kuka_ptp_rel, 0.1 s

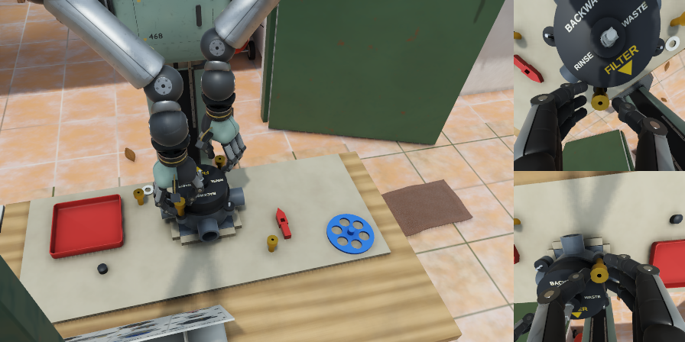R joints 127 5 -139 95 -42 33 -91, 553 -63 155, -1 0 -100, -2 -100 0, 22, tips 0 -21 145, 23 15 146, 0 19 147, -23 16 146. L joints 134 9 -133 119 -41 23 -121, 433 58 156, -1 0 -100, -70 -72 0, 37, tips 0 28 145, 23 -26 146, 0 -27 147, -23 -26 147. Torso joints 728. Base. Camera 1189 -75 930, -65 20 -73, 25 97 4

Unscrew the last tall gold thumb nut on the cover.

R: PTP_REL {A1 -0.23, A2 -0.24, A3 -0.21, A4 -0.24, A5 0.18, A6 0.11, A7 -11.96}
R: GRIP(7.2)
R: SET_thumb({thumb_x 0.0, thumb_y 1.9, thumb_z -0.7})
L: PTP_REL {A1 0.22, A2 -0.45, A3 -0.51, A4 0.07, A5 0.74, A6 -0.04, A7 -9.59}
L: GRIP(38.1)
SET_torso({t1 2.0})
